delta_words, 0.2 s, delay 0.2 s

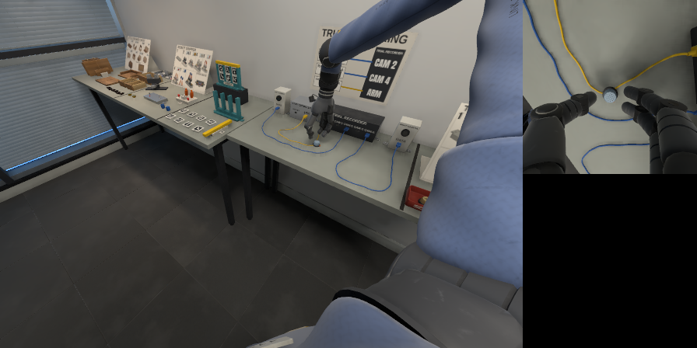R 266 486 819, -1 100 0, 87 1 49, 44, tips 0 -34 177, 15 32 178, -15 32 179. Base. Camera 548, 0 68 74, 100 0 0

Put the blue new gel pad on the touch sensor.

R right 2 down 6 near 7 ccw 1 close 7t500505499i500497500m500496499 B500500500
